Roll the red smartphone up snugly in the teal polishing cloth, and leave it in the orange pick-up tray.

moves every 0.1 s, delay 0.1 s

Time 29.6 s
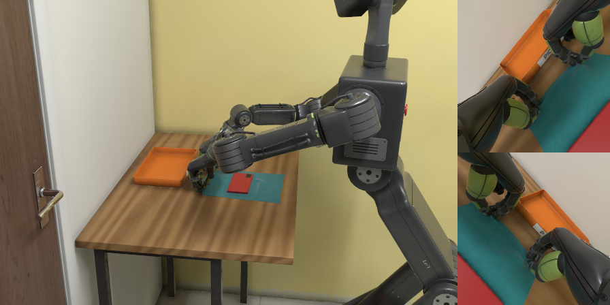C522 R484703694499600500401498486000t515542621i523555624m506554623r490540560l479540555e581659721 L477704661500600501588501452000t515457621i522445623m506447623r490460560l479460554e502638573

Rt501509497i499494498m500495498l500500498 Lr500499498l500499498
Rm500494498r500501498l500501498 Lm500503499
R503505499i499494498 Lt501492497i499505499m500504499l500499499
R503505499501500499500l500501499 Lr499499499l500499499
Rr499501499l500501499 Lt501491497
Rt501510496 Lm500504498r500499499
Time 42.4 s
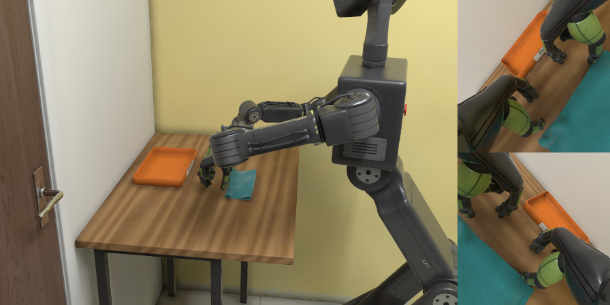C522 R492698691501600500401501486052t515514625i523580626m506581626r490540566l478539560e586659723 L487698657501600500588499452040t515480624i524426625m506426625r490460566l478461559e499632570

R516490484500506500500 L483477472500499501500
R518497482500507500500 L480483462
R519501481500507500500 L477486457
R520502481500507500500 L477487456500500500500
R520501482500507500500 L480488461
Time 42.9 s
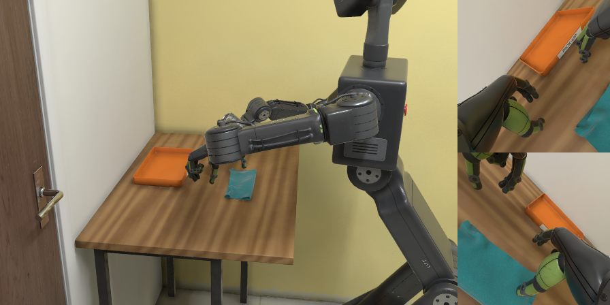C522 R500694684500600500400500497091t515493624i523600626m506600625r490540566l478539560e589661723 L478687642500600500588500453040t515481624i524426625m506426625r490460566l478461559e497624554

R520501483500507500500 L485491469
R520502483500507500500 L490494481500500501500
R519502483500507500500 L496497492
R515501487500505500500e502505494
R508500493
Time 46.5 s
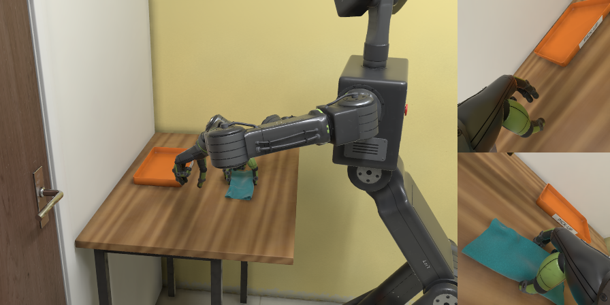C522 R509703673499600500401499513067t514502624i524584625m506584625r490540564l479539558e594669716 L470683629499600500588501453040t515481624i524426625m506426625r490460566l478461559e499620541

R502505501500500499500m500484497r500500497l501500497
Rt503540495i499480498r500500497
Rt503540494r500500497l500500498
Ri498480497r500501497l500501498
hold
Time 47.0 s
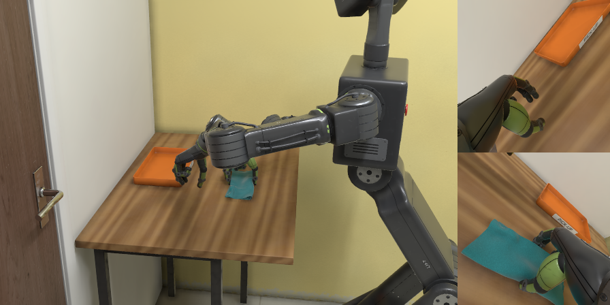C522 R509703673499600500401499513065t515503624i524583625m507583625r491540559l479539554e594669716 L470683629499600500588501453040t515481624i524426625m506426625r490460566l478461559e499620541

R501499500500500500500m499484497r499501498l500501498
hold
R502500500500500499500r500501499l500501499
R502492500
R502482500r500501499l500501499
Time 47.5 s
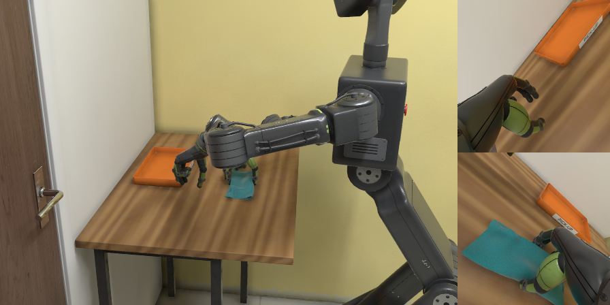C522 R510703673500600500401500513065t515503624i523584625m506583625r490541557l479541551e594669716 L470684629499600500588501453040t515481624i524426625m506426625r490460566l478461559e499620541

R498473502r499501499
R493469503m500483496r499501499
R483475508
R471484514r500501500
R463492519
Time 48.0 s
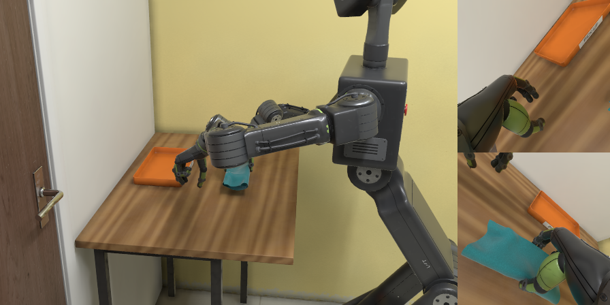C522 R505691676500600500401500513065t515504624i523584625m506583625r490542556l478542551e588666717 L470683629499600500588501453040t515481624i524426625m506426625r490460566l478461559e499620541

R459495520
R459497520
R459497520
R460498521
R460498521
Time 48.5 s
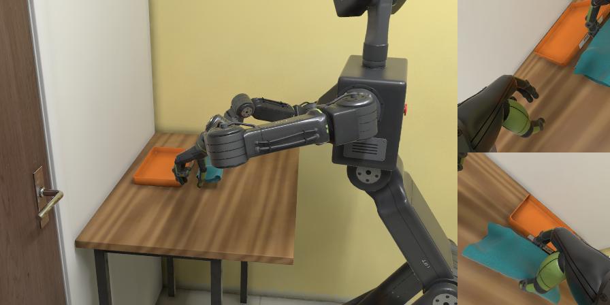C522 R482690687501600500401501513065t515504624i523584625m506583625r490543556l478542551e575661715 L470684629499600500588501453040t515481624i524426625m506426625r490460566l478461559e499620541

R465498517
R474497513
R486498508
R495498503
hold
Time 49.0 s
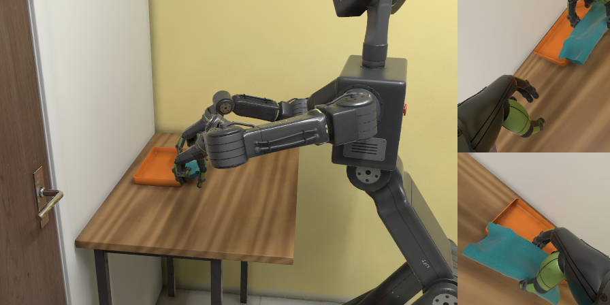C522 R468690694500600500401501513065t515504624i523584625m506583625r490543556l478542551e565657712 L470684629499600500588501453040t515481624i524426625m506426625r490460566l478461559e499620541

hold
Ri499480497
hold
hold
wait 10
R491499503
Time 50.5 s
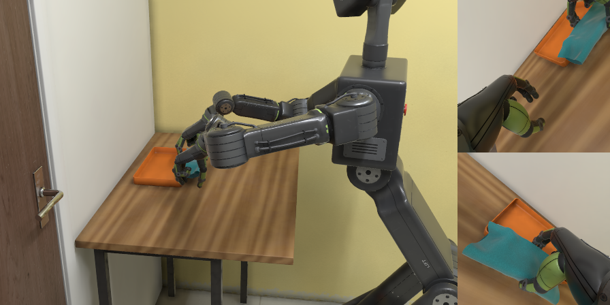C522 R468690694500600500401500513064t515504624i524583625m506584625r490543556l478542551e565657712 L470684629499600500588501453040t515481624i524426625m506426625r490460566l478461559e499620541

R480500508
R471500511
R468501513
R468503512501501501500
R472505511
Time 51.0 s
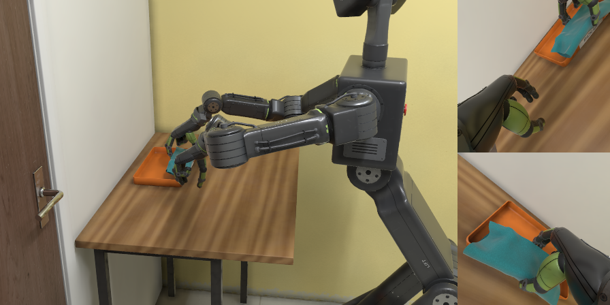C522 R456691699500600500401501513064t515504624i524583625m506584625r490543556l478542551e556652707 L470684629499600500588501453040t515481624i524426625m506426625r490460566l478461559e499620541

R480511507501500501500
R488517504
R493518502
R494515501
R494511500
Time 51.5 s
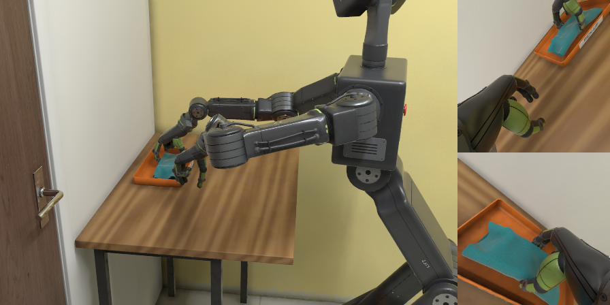C522 R446698703500600500401500513064t515504624i524583625m506584625r490543556l478542551e547647699 L470684629499600500588501453040t515481624i524426625m506426625r490460566l478461559e499620541

R496507500
R498503500
R501501500
hold
hold
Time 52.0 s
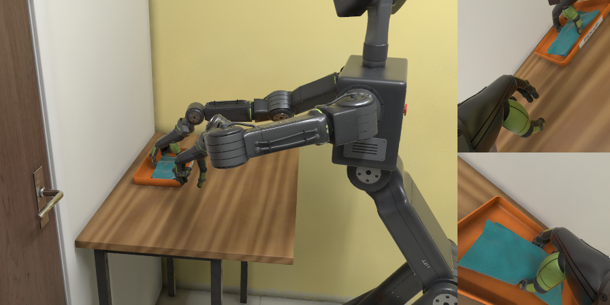C522 R443702703499600500401499513064t515504624i524583625m506583625r490543556l478542551e543645695 L470683628499600500588501453040t515481624i524426625m506426625r490460566l478461559e499620541

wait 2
R502500500
hold
Rt502530497i499487499m500489498r500499502l500499501
Rt501511501i499500501m500501501r500498506l501499503
Rt500498500i500509500m500509500l501498507
Rt500496500i500510500m500510500r500499507l500499505
Rt500495500i500509499m500509500r500499505
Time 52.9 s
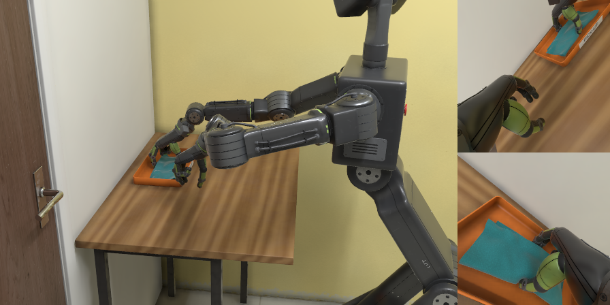C522 R443702703499600500401499513070t515504625i524589626m506589625r490541562l479539556e543645695 L470684629499600500588501453040t515481624i524426625m506426625r490460566l478461559e499620541

Ri500503500m500506501r500499503l500500502
Rt500498500
R503498500t500501500i500499500m500503500l501500502
R503488500t500503500i500498500m500499500
R502476499t500509501i500496501m500494500r500501498l500500499
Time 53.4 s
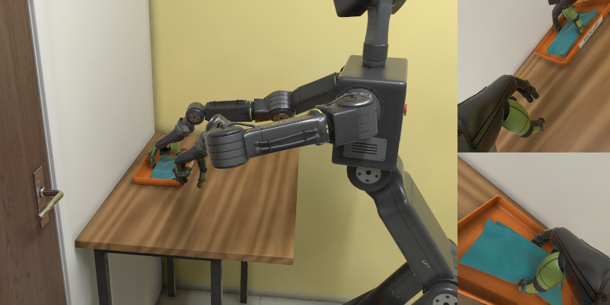C522 R444701703499600501401499513080t515500625i524594625m506596625r490540566l479539559e543645695 L470684629499600500588501453040t515481624i524426625m506426625r490460566l478461559e499620541

R505467499t500514501i500493501m500490500r500500497l500500497
R510464499t500497500i500501500m500500499r500500501l500500501e507496518
R522464498m500504500r500500502
R535466496l500500502
R543468495t500497499
